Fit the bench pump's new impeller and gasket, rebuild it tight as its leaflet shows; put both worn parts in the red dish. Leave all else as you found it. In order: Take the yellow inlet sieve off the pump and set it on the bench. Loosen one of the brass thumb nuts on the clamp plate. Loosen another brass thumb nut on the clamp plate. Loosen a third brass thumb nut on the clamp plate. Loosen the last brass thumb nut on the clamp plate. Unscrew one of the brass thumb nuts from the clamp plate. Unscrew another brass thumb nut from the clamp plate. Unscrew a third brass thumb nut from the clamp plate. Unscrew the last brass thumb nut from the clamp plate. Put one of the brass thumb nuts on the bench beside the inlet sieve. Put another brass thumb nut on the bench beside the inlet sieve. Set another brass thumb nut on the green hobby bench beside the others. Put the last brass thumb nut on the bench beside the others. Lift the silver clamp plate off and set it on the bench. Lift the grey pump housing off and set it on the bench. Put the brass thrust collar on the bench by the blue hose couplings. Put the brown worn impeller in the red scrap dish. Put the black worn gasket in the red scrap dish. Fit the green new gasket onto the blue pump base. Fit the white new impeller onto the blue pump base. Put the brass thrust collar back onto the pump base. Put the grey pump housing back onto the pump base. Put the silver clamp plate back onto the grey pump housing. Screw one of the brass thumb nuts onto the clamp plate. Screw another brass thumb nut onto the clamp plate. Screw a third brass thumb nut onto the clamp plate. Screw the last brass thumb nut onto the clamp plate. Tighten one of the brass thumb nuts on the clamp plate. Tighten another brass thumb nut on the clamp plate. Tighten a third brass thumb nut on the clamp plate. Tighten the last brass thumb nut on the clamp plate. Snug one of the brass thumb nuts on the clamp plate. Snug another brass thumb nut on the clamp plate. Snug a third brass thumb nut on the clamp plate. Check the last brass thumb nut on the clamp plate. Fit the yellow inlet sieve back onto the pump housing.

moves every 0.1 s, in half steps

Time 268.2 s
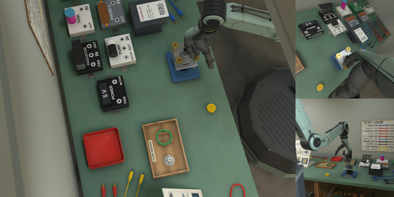C570 R545853415526584452460555574080t519506649i531606650m508606650r487548580e631805416

R486500496500572500500
R486500498500574500500
R486500498500574500500
R486500502500572500500
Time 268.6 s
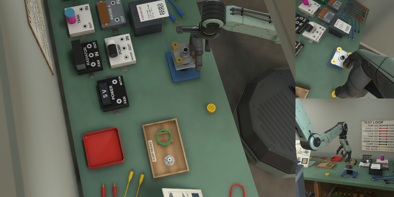C570 R541853414496584445506555584080t519506649i531606650m508606650r487548580e630805416

R485500504500572498500
R485500504500574498500
R487500509500574500500
R489500511500574500500
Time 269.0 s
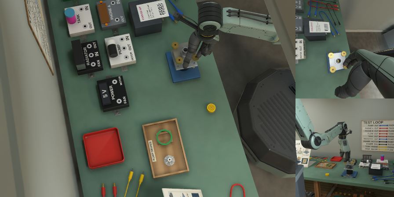C570 R537853416470584454546555570080t519506649i531606650m508606650r487548580e628804415

R491500511500576500500
R492500513502576500500
R496500516500576500500
R496500514500572500500
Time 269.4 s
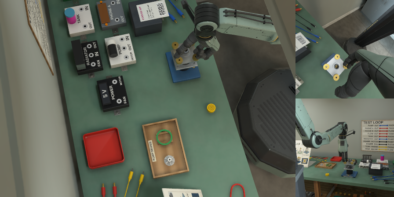C570 R534854420448584482579555527080t519506649i531606650m508606650r487548580e626803415

R497506510500546500500
R498514502500512500500
R503514494500472498500
R503512488500438500500
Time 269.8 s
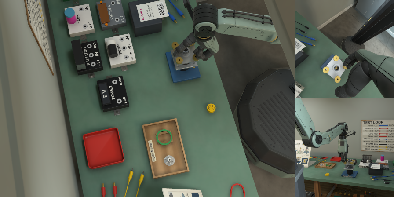C570 R535855420449584482579554529078t519506649i530603650m508605650r487548580e625802415

R502510484498424502500
R504510484498422502500i501504500m500501500
R506510485498422502500i501505500
R508508485498422502500i501506500
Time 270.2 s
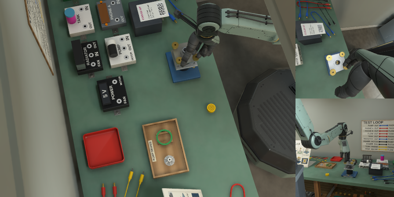C570 R537855416468584456550554568078t519506649i530603650m508605650r487548580e627804415

R512510487498422502500i501506500
R513510491498424502500i501506500
R513510491498424500500i501507500
R513510493498424500500
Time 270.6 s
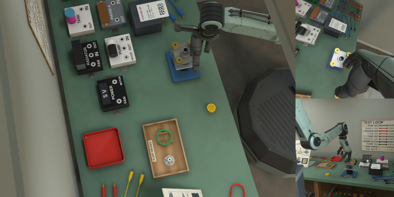C570 R541855414498584447505553584079t519507649i530603650m508606650r487548580e629805415

R515510496498424500500i501508500
R517510496498424500500
R516510498496424500500i502509500
R516510502496424500500
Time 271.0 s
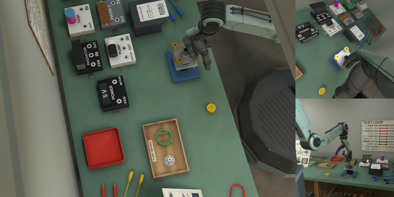C570 R545854415527585454458553574079t519507649i530604650m508606650r487548580e631805416

R516510504496424498500
R515512506498424498500i503509499
R513512508498422498500
R513512508496422498500
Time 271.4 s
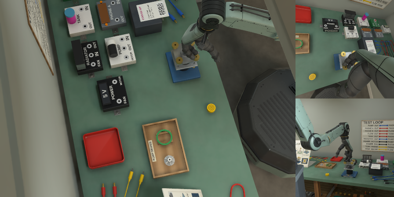C570 R548854418547585476425553539079t519507649i530605650m508605650r487548580e630805417

R511510509496422496500
R509512511498420496500
R507512513498420496500i502508500
R504512515498420496500
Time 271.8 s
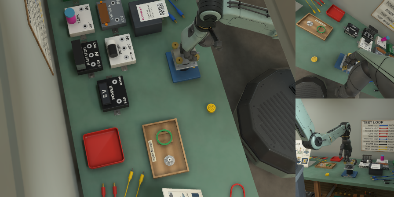C570 R550854422553585507416553490080t519507649i531605650m508606650r487548580e629804418

R502512514498420496500
R502512514500420496500
R500512514500420496500
R496512514501418494500i502509499
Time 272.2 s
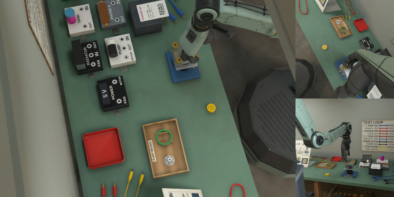C570 R548854427539585536436553444080t519507649i531605650m508606650r487548580e626803418

R494512513503418494500
R495512511502420496500
R493512511502420496500
R491512511502418496500
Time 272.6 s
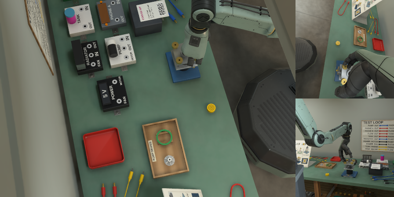C570 R544854429511585552480553418081t519507649i531607650m508606650r487548580e624802418

R489512507504418496500
R487512505504420496500i501507500
R485514504504420498500
R486514500504418498500i501506500
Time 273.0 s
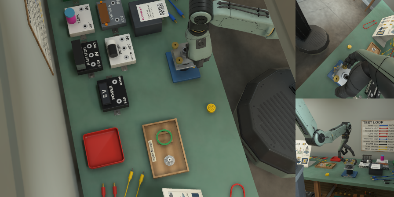C570 R540854429480585549531553421081t519507649i531607650m508606650r487548580e622801417

R486514498504418498500
R486514498504420500500
R487514494504420502500i501505500
R487514492504420502500
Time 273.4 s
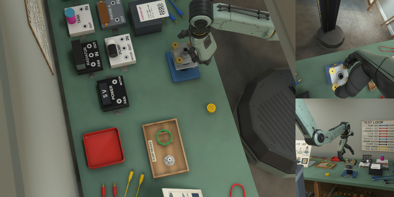C570 R536854427455585528571553453081t519507649i531607650m508606650r487548580e622800416

R489510493504430502500
R492500497504460502500i501504500
R496494502504486502500
R498494500i501501500
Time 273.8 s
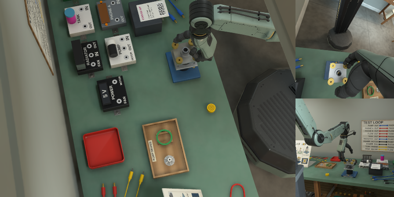C570 R534853426449584517580554473083t519507649i532611650m508606650r487548580e622801416

Ri500497500
Ri499495500
hold
R500502502500510500500
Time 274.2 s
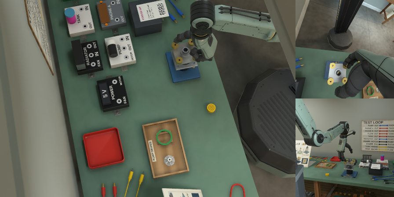C570 R535853425449584518579554472080t519506649i531606650m508606650r487548580e623801416

R505502507500540500500
R509502511500568500500
R511502511500578500500
R513502510500578500500
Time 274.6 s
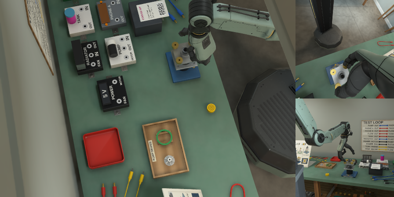C570 R537853428464584541556554437080t519506649i531606650m508606650r487548580e622801416

R513500508500578500500
R513500506500578500500
R516500504500578500500
R518500502500578500500
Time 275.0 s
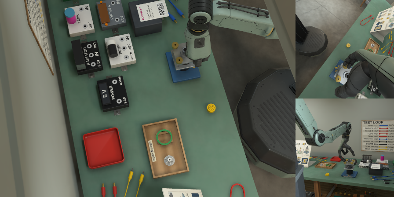C570 R542853430494584554510555417080t519506649i531606650m508606650r487548580e622801417

R516500498500578500500
R515500494500578500500
R515500494500578502500
R513500491500578502500
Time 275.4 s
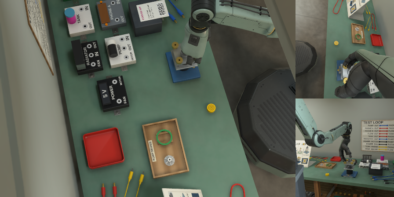C570 R547853429526584548460554426080t519506649i531606650m508606650r487548580e624802418

R511500489500578500500
R511500489500578500500
R510502487500578500500
R506500485500578500500
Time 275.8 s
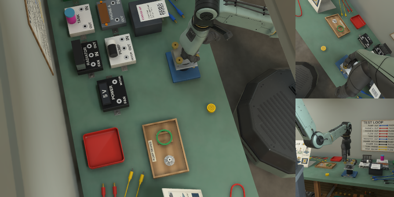C570 R550853425549584524425554462080t519506649i531606650m508606650r487548580e626803418

R504498484500578500500
R502500484500578500500
R498502484500576500500
R498500486502576500500
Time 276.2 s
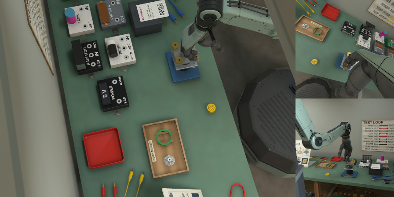C570 R550853420554584492417555512080t519506649i531606650m508606650r487548580e629804418

R496500485502576500500
R491500487500574500500
R491500487500574500500
R489500489500574500500
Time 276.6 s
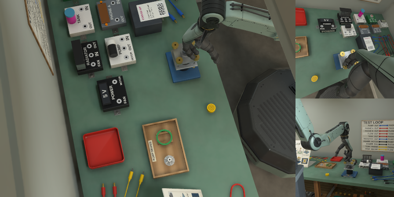C570 R548853416541584464437554556080t519506649i531606650m508606650r487548580e630805417

R489500493500574500500
R487500492500574500500
R487500494500574500500
R486500498500574500500
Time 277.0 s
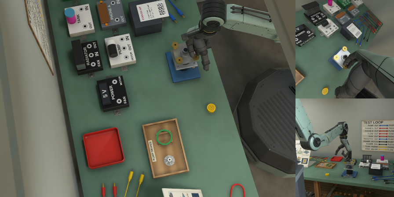C570 R544853414514584447478554581080t519506649i531606650m508606650r487548580e631805416

R484500498500572500500
R486500500500572500500
R487500505500574500500
R487500505500574500500
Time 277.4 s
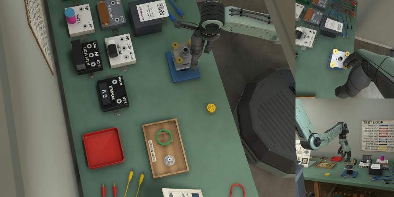C570 R539853415483584448525555580080t519506649i531606650m508606650r487548580e630805415

R487500507500572500500
R487500509500574498500
R489500511500576498500
R490500513500576500500
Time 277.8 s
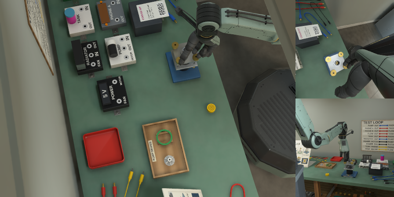C570 R535853417458584466565554553080t519506649i531606650m508606650r487548580e627804415

R494500515500576500500
R496498516500576500500
R497504512500558500500
R497514506500526500500
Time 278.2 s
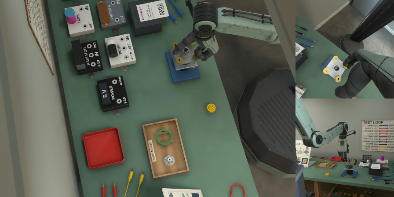C570 R534854421447584489582555517080t519506649i531605650m508606650r487548580e625802415

R500516498500488500500
R503512490500450500500
R502510484500428500500
R502510484500422500500i501504500
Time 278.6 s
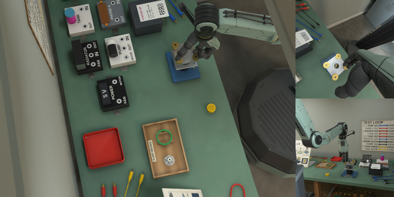C570 R535855418455585471571553547079t519506649i530603650m508605649r487548580e626803415

R506510485498422502500
R508508485498422502500i501505500
R510508487498422502500i501506500
R511510489498422502500i501506500
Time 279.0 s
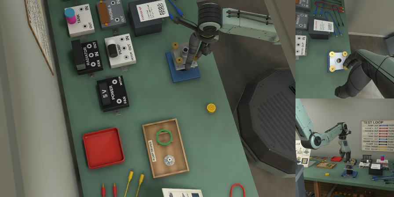C570 R538854415479585451533553578079t519507649i530603650m508606650r487548580e628804415

R513510491498424502500i501507500
R515510494498424502500i502507500
R515510496498424500500i502508500
R515510496498424500500m500501501
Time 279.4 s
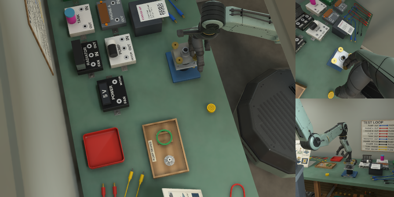C570 R543854415509585448486553584079t519507649i530603650m508606650r487548580e630805415

R516510498496424500500i502509500
R516510500496424500500
R516510502496424498500i503509500
R516512504498424498500
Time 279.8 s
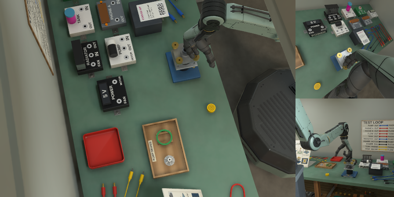C570 R547854416536585461443553563080t519507649i530605650m508606650r487548580e631805416

R513512508498422498500m500500499
R513512508496420498500
R511512509496420496500i503509499
R509512511498422496500i503510499
